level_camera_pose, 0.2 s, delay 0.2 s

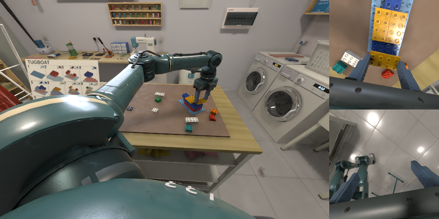R 485 228 -183, 0 100 0, 71 0 -71, 110. L 202 357 495, -1 100 -1, 91 1 42, 57. Base. Head 45 41. Camera 458, 0 66 75, 100 0 0
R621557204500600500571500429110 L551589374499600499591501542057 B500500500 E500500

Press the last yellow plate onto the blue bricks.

L549592377499600499589501546047
